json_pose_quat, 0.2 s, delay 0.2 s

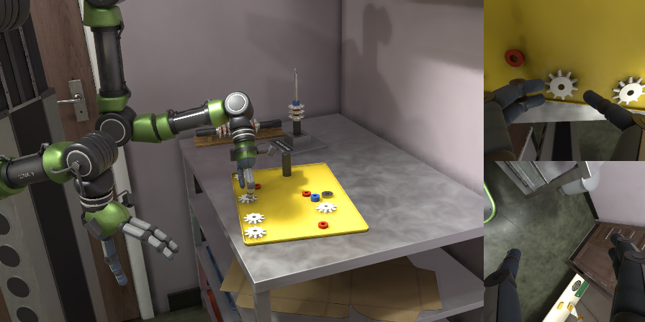R 304 -239 904, 57 -6 -82, 82 -7 57, 126, tips 0 -75 146, 12 74 147, -12 74 147. L 404 218 831, 0 0 -100, 36 -93 0, 50, tips 0 34 131, 12 -33 132, -12 -33 132. Base. Camera 699 -939 1435, -24 89 -39, 97 22 -7
{"right": {"position": [0.304, -0.239, 0.904], "rotation": [0.223, 0.704, 0.643, 0.201], "gripper": 0.126, "thumb": [0.000, -0.075, 0.146], "index": [0.012, 0.074, 0.147], "middle": [-0.012, 0.074, 0.147]}, "left": {"position": [0.404, 0.218, 0.831], "rotation": [0.002, -0.983, -0.182, 0.001], "gripper": 0.050, "thumb": [0.000, 0.034, 0.131], "index": [0.012, -0.033, 0.132], "middle": [-0.012, -0.033, 0.132]}, "base": [0.000, 0.000, 0.000]}

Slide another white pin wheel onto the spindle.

{"left": {"position": [0.405, 0.218, 0.829], "rotation": [0.001, -0.983, -0.181, 0.000], "gripper": 0.051, "thumb": [0.000, 0.035, 0.131], "index": [0.012, -0.034, 0.132], "middle": [-0.012, -0.033, 0.133]}}
